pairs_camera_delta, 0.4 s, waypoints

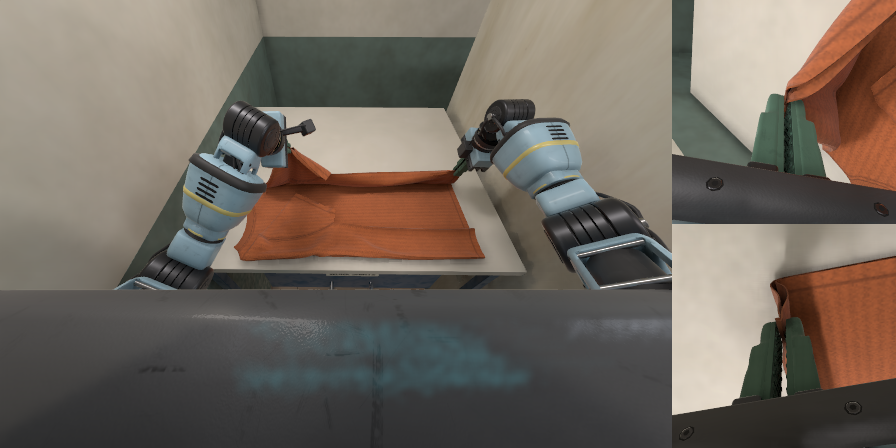R 379 -165 710, -5 37 93, -2 93 -38, 6. L -130 -198 596, 6 -18 98, 1 98 18, 3. Base. Head 0 54. Camera 714, 0 -58 -81

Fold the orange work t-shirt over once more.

R: position x=+38 y=-3 z=+3 rotation rx=-0.2 ry=+1.9 rz=+2.6 grip=+1 | L: position x=+37 y=-29 z=+20 rotation rx=+0.5 ry=+2.1 rz=+3.0 grip=-2 | base forward=-28 left=+0 turn_left=+3.2 | head pan=+0.1 tilt=+0.0
